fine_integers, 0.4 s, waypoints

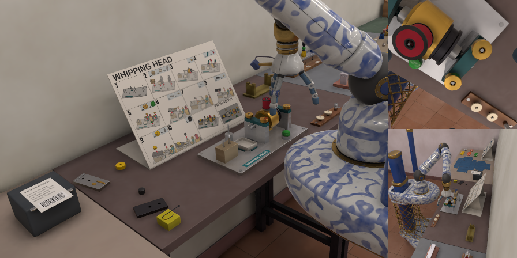R 361 -120 99, -1 1 -100, 11 -99 -1, 142, tips 0 -82 147, 70 41 147, -71 41 146. Base. Camera -265 811 581, 67 -59 -45, -69 -71 -9
36085,-11980,9890,-31269,-1799,83,14210,0,-8193,14655,7046,4088,14670,-7057,4082,14644,0,0,0

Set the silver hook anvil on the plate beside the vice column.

36291,-8524,12114,-30940,-4541,-333,11779,0,-6677,14671,5720,3293,14707,-5618,3206,14682,-1,1,-1
